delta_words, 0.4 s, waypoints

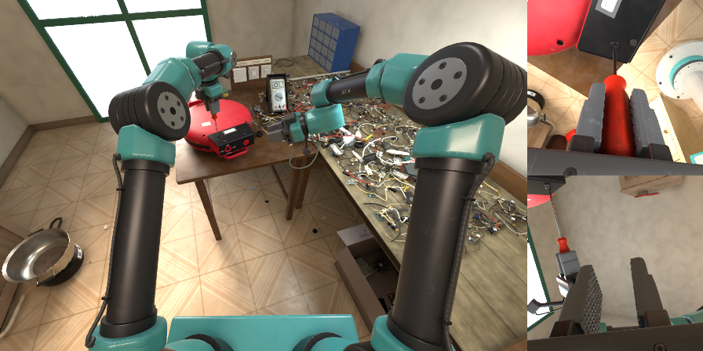R 29 459 594, -92 38 7, -8 0 -100, 29. L -196 457 750, 1 100 1, 70 0 -71, 21. Camera 739, 0 75 66, 100 0 0

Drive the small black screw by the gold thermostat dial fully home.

R right 0 L down 16 cw 16 close 21
